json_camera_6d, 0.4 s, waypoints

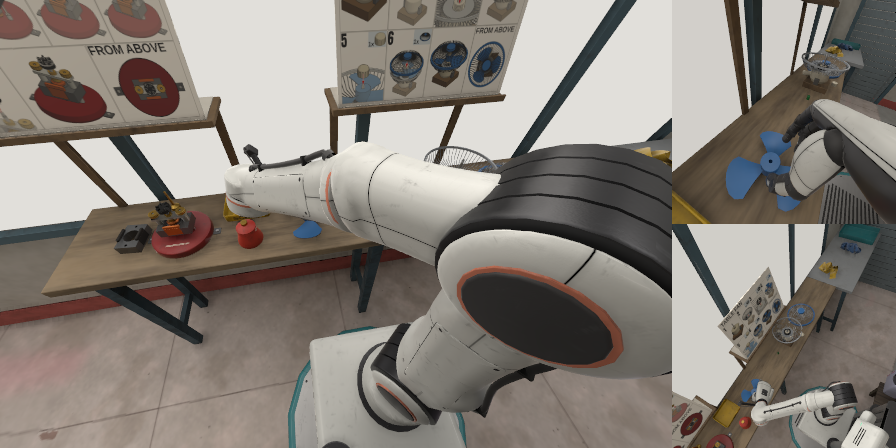R -73 -50 714, -15 26 95, 94 -26 22, 44, tips 21 21 176, 21 112 178, 9 62 105, -14 57 94, -30 55 85. Base. Camera 1369, 0 -63 -77
{"arm": {"position": [-0.073, -0.050, 0.714], "rotation": [-0.310, -0.928, 0.204, 0.938, -0.265, 0.223], "gripper": 0.044, "thumb": [0.021, 0.021, 0.176], "index": [0.021, 0.112, 0.178], "middle": [0.009, 0.062, 0.105], "ring": [-0.014, 0.057, 0.094], "little": [-0.030, 0.055, 0.085]}, "base": [0.000, 0.000, 0.000]}

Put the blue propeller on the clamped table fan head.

{"arm": {"position": [-0.078, -0.045, 0.722], "rotation": [-0.310, -0.926, 0.214, 0.936, -0.259, 0.239], "gripper": 0.044, "thumb": [0.021, 0.022, 0.176], "index": [0.021, 0.112, 0.178], "middle": [0.009, 0.062, 0.105], "ring": [-0.014, 0.057, 0.093], "little": [-0.030, 0.055, 0.085]}, "base": [0.000, 0.000, 0.000]}
